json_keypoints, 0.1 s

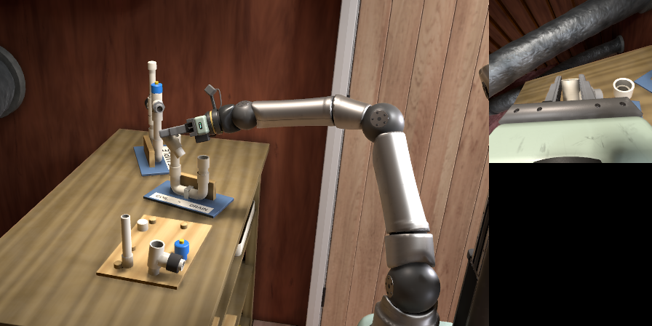R 686 -299 241, 95 12 -27, 4 -96 -29, 33. Base. Camera 296 1071 783, 11 -91 -40, -99 -14 4
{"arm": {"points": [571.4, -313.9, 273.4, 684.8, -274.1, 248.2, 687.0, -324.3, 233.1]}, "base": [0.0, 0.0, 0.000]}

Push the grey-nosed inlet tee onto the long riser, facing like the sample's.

{"arm": {"points": [558.7, -333.1, 279.0, 673.8, -300.0, 266.5, 677.0, -319.3, 261.3]}}
